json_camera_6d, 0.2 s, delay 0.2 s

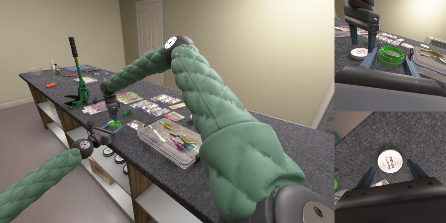R -330 50 996, -1 89 45, -53 -39 75, 88. L -273 79 863, 44 -40 80, 90 20 -39, 68. Camera 1430, 1 -89 -45
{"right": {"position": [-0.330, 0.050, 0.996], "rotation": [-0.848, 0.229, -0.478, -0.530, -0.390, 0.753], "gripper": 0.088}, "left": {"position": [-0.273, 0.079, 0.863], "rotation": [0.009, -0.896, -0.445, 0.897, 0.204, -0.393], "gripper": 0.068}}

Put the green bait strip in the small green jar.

{"right": {"position": [-0.319, 0.022, 1.015], "rotation": [-0.956, 0.064, -0.286, -0.280, -0.492, 0.824], "gripper": 0.068}, "left": {"position": [-0.273, 0.079, 0.863], "rotation": [0.010, -0.896, -0.445, 0.897, 0.204, -0.392], "gripper": 0.058}}
